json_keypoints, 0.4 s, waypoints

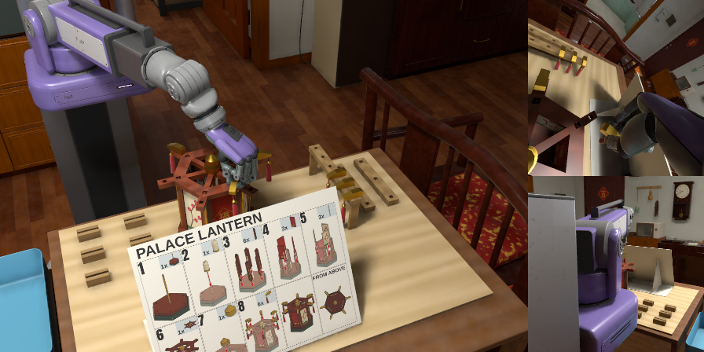R 670 247 1055, 6 -16 -99, 62 78 -9, 9, tips 15 35 124, 23 59 122, 4 59 121, -9 31 78, -18 32 70. Base. Camera 1522 -26 1803, -72 28 -64, 37 93 -1
{"arm": {"points": [663.6, 265.5, 1173.5, 661.5, 235.6, 1056.5, 679.5, 257.9, 1053.9], "thumb": [15.4, 35.1, 124.0], "index": [23.0, 59.1, 121.6], "middle": [3.5, 58.7, 120.5], "ring": [-8.5, 31.2, 78.2], "little": [-18.4, 32.0, 70.4]}, "base": [0.0, 0.0, 0.000]}

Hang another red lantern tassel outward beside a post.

{"arm": {"points": [664.1, 200.9, 1170.7, 653.2, 167.9, 1055.4, 662.9, 184.9, 1051.3], "thumb": [15.8, 54.5, 116.9], "index": [21.7, 49.7, 118.5], "middle": [4.2, 50.3, 116.6], "ring": [-8.5, 31.1, 77.8], "little": [-18.0, 32.9, 71.1]}, "base": [0.2, -0.1, 0.000]}
